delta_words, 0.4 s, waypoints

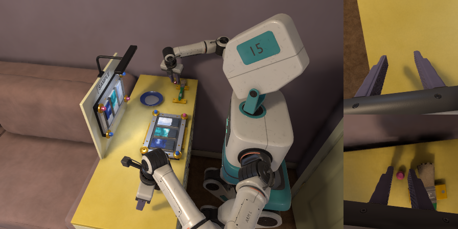R 21 864 1209, 16 93 34, 91 0 -42, 31. L -111 801 390, -24 97 4, 17 0 99, 56. Base. Camera 884, 0 69 72, 100 0 0

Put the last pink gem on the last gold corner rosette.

R down 1 tipaway 0 close 31 L right 0 B500500500
